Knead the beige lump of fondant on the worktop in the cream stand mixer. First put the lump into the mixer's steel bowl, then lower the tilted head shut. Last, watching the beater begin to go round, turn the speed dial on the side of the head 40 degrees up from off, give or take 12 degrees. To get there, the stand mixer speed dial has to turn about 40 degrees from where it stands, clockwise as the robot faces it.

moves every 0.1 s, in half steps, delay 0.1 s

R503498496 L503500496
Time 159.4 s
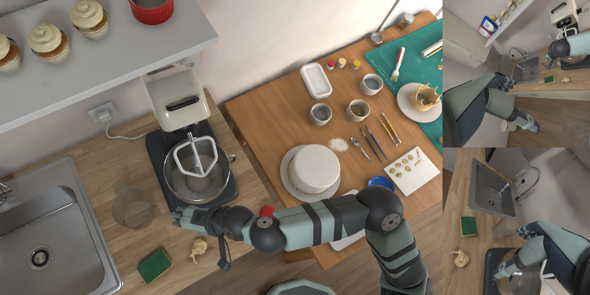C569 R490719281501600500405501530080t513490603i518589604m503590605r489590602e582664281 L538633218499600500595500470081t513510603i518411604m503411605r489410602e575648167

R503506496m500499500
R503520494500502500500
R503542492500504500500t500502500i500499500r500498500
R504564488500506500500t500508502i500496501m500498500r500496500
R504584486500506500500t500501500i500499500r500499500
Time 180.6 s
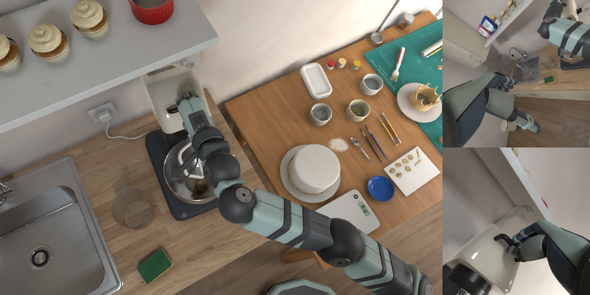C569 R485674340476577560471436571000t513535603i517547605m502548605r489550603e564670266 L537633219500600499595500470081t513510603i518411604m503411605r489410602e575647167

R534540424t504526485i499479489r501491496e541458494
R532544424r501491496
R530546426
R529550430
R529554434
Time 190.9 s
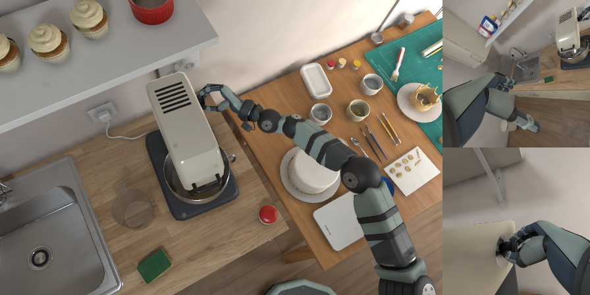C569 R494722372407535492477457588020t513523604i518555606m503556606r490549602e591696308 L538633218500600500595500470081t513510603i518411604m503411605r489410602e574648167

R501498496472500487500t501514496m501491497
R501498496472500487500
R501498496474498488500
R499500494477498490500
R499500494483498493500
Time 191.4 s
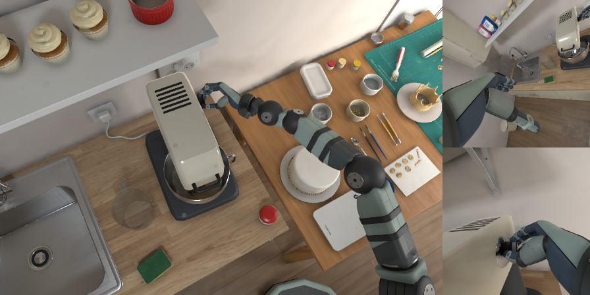C569 R494722373410541483474482595019t513524604i518555606m503557606r490549602e591692307 L538633218500600500595500470081t513510603i518411604m503411605r489410602e574648167

R501500492489500494500
R501500492494500497500
hold
hold
hold
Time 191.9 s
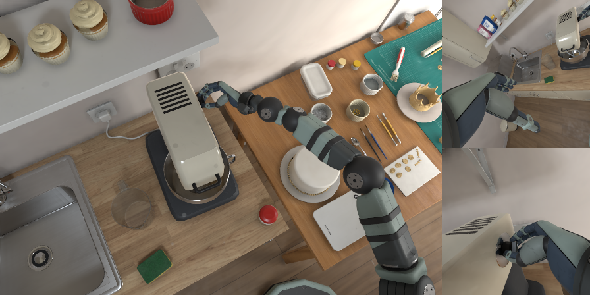C569 R494722373411542480474490596019t513524604i518555606m503557606r490549602e591692307 L538633218500600500595500470081t513510603i518411604m503411605r489410602e574648167

hold
hold
hold
hold
R501498494
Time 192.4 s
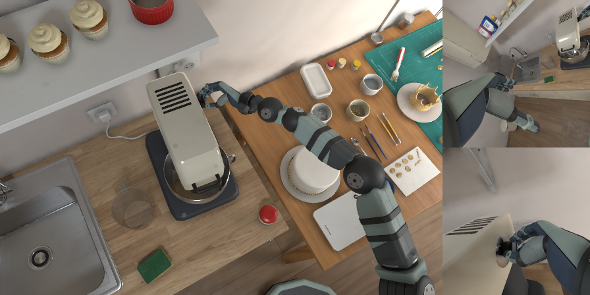C569 R494722373411542480474490596019t513524604i518555606m503557606r490549602e591692306 L538633218500600500595500470081t513510603i518411604m503411605r489410602e575648167

R501496496
hold
R501496496500498500500t501510497i499491497m500493497
Rt500504499i500497499m500498499
Rt500501500i500501500m500501500
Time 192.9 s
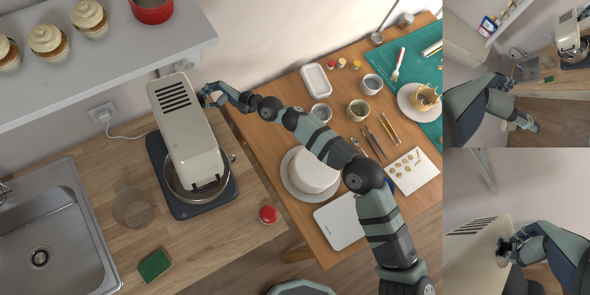C569 R494722373412542480473490596020t513523604i518554605m503556606r490549602e590693307 L538633218500600500595500470081t513510603i518411604m503411605r489410602e574648167

Rt501500500r500501500
Rt501500500i500501500m500502500r500502500
Rt500499500i500501500m500502500
Rt500497500i500503500m500505501r500504500
R503498496t500493500i500508500m501507500r500509500
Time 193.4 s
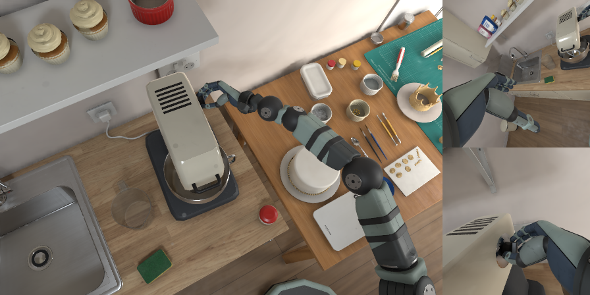C569 R494722373412542479473490596024t513521604i518557606m503558605r490551602e590693307 L538633218500600500595500470081t513510603i518411604m503411605r489410602e574648167

Rt500490500i500510500m500509500r500511500
Rt500489500i500511499m500509499r500515500
Ri500508500
Rr500509500
hold
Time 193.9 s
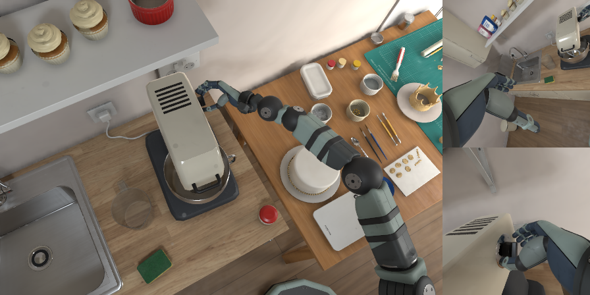C569 R494722373412542479473490596048t513509604i518570605m503570605r490567602e590693307 L538633218500600500595500470081t513510603i518411604m503411605r489410602e574648167

Rm500501500
R505496497t500499500m500501500r500502500
R514492498t500498500i500501499m500502500r500502500
R530484501
R550474504502500500500t500495500i500505500m500505500r500505500
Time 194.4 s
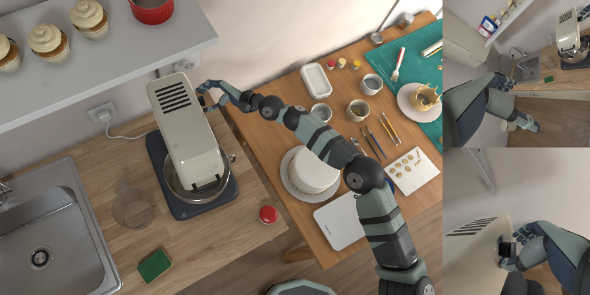C569 R495721373412542479473490596052t513507604i518571605m503571605r490572602e591692307 L538633218500600500595500470081t513510603i518411604m503411605r489410602e574648167

R567470500506500503500t500499500i500501500m500501500r500501500
R574478479517500507500t500496500i499504500m500504500r500504500
R572488455527500510500t500499500i499501500m500501500r500501500
R562494443530500513500t500495500i500505500m500505500r500505500
R551498445528500513500t500499500i500501500m500501500r500501500
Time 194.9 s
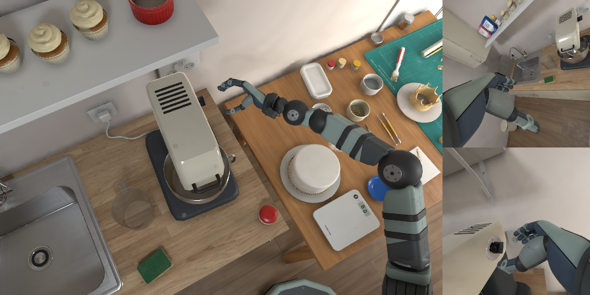C569 R512717369409540485474476594059t513503604i517576605m503575605r490576602e608683307 L538633218500600500595500470081t513510603i518411604m503411605r489410602e575648167

R537500459521500509500t500496500i500503500m500504500r500504500
R524500473513500506500t500494500i500506500m500506500r500506500e515492496
R512498486e500494498
hold
hold
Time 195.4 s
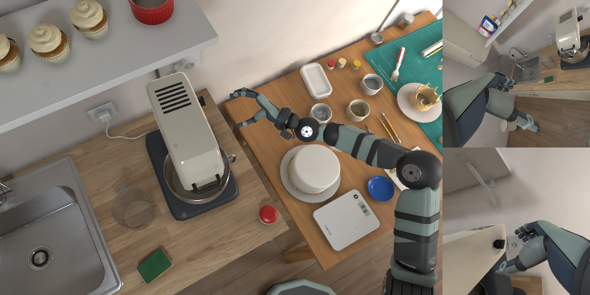C569 R519717362407536491476462589074t513496604i518583605m503583605r490583603e617679306 L538633218500600499595500470081t513510603i518411604m503411605r489410602e574648167

hold
hold
R503498496
hold
hold
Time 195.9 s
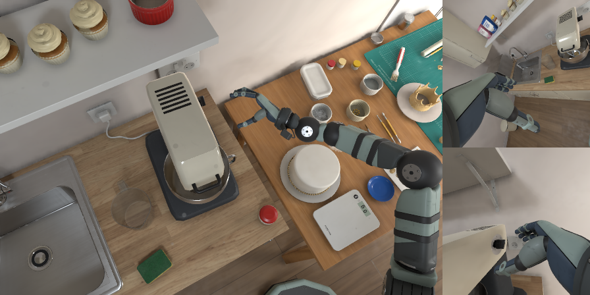C569 R519717362407536491476462589075t513495604i518583605m503583605r490584602e617679306 L538633218500600500595500470081t513510603i518411604m503411605r489410602e575648167

hold
hold
hold
hold
hold
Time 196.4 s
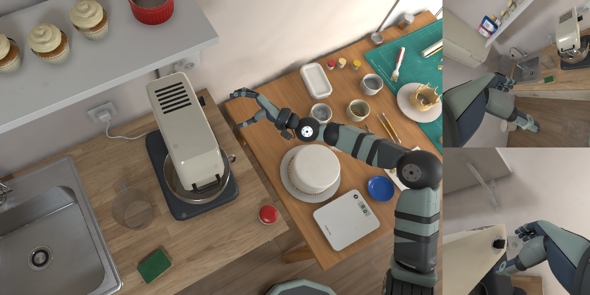C569 R519717362407536491476462589075t513495604i518583605m503583605r490584602e617679306 L538633218500600500595500470081t513510603i518411604m503411605r489410602e575648167

hold
R503498496502500500500
hold
hold
hold
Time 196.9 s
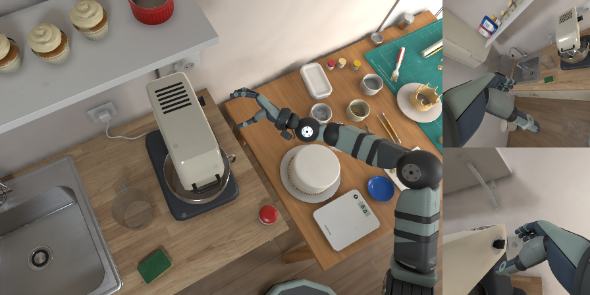C569 R519717362407536491476461589075t513495604i518583605m503583605r490584602e617679306 L538633218500600500595500470081t513510603i518411604m503411605r489410602e575648167

hold
hold
hold
hold
hold
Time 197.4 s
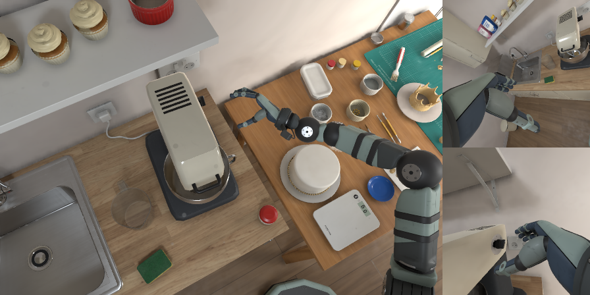C569 R519717362407536491476461589075t513495604i518583605m503583605r490584602e617679306 L538633218500600500595500470081t513510603i518411604m503411605r489410602e575648167

hold
hold
hold
hold
hold
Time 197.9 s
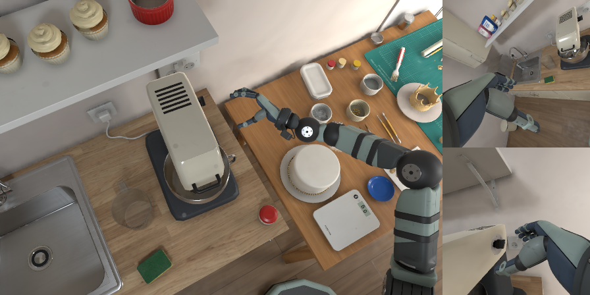C569 R519717362407536491476461589075t513495604i518583605m503583605r490584602e617679306 L538633218500600500595500470081t513510603i518411604m503411605r489410602e575648167

done
